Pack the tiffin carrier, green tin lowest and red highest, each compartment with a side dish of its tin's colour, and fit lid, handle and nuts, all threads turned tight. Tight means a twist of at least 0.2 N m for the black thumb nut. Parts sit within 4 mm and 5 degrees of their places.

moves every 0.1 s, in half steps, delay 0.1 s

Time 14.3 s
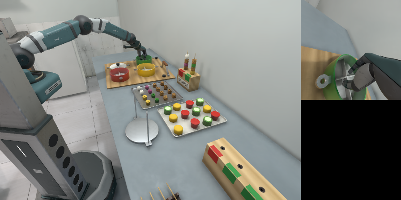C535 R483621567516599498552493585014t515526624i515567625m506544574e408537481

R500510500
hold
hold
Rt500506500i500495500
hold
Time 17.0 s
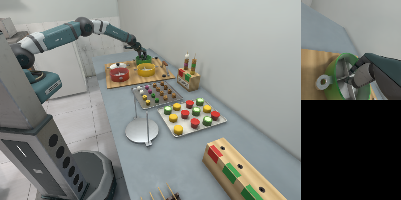C535 R484623567511599500559493580000t515536624i516557625m506544565e409539481

R501498498507514509500
R501498498507514509500
R503500499508514507500
R501500498510514508500
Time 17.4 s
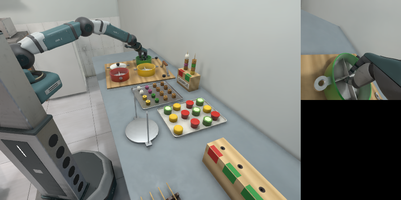C535 R484623567504600505568493573000t515536624i516557625m506544565e409539481

R501498498510514508500
R501498498508514507500
R501500498506512507500
R501500498506510507500
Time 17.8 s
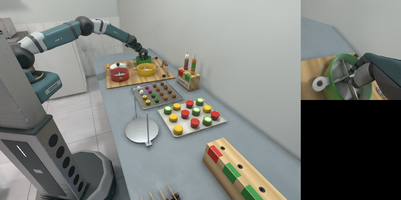C535 R484623567500599511575493566000t515536624i516557625m506544565e409538480

R501500498507508505500
R500498500502502501500
R499498502495494496500
R499500502493490495500
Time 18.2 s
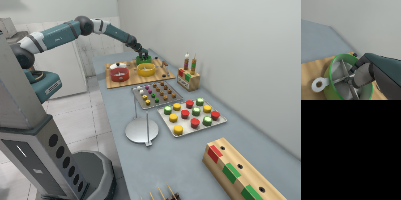C535 R484623567498599513577493563000t515536624i516557625m506544565e410537480

hold
hold
R500482500
R500462500
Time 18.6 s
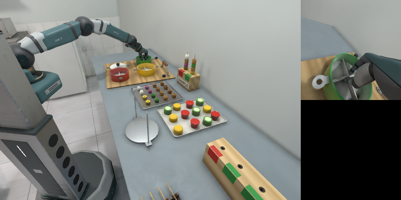C535 R484623567500599511575493566000t515536624i516557625m506544565e410538480

R500430500t502507498
R499404497
R500388496t502508497i501493498m500501499
R500388489t502510497i501491498m500501498
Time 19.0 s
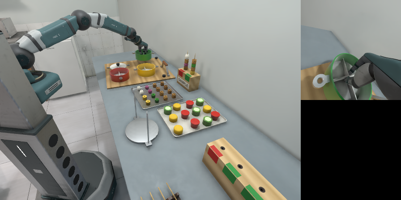C535 R484608567500599511575493566000t516536624i516557625m506544565e408530479

R500390478500502500500t502511497i501490497
R500394466500504500500t502512496i502488496
R501400447499506502500t502513496i502487495
R502412432499508502500t502513495
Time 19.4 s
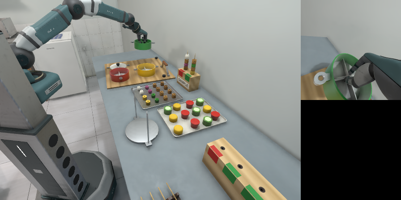C535 R484585562500599511576493565000t516537624i516557625m506545563e405516474

R501428417500510500500
R501442406500510500500
R502458398499512502500
R502472392499514502500
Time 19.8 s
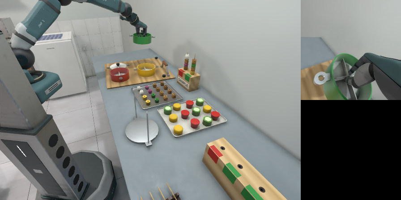C535 R484571544501599511581492559000t516537624i516556625m506545563e400500463

R503486390499514502500
R504492388500514500500
R504496386500516500500
R504498386499516502500
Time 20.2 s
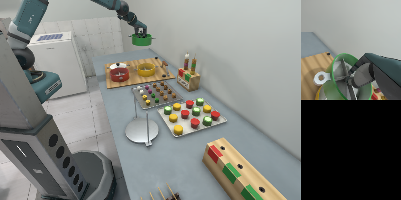C535 R484569521502599512586492550000t516537624i516556625m506545563e394489450

R504500386499518502500
R503500386499518502500
R503498386500518500500
R504498386500518500500
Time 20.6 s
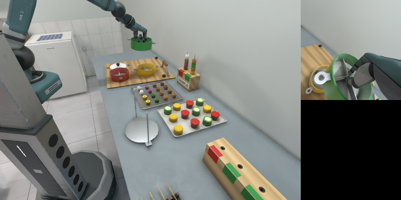C535 R484569498503599512592493538000t516537624i516556625m506545563e389482440

R504498386500520500500
R504498386499520502500
R503498384499520502500
R503498384499522502500
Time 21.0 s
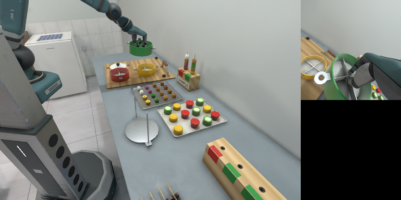C535 R485569475504599511597493525000t516537624i516556625m506545563e383478432

R503498384500522500500
R505498384500522500500
R505498384500524500500
R503498384500524500500
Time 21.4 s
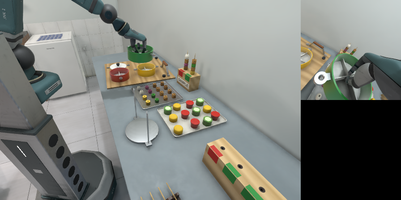C535 R485569452506599511599493508000t516537624i516556625m506545563e379476425

R503498384500524500500
R503498384499524502500
R503498384499524502500
R503500384498524499500
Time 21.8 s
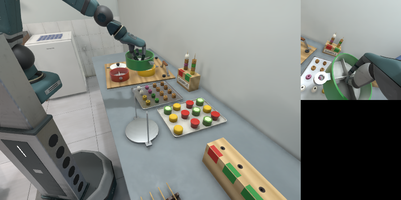C535 R485569429507599510599494491000t516537624i516556625m506545563e376475421

R504500382498524499500
R502498381500524500500
R501498383500524500500
R501498383500524500500
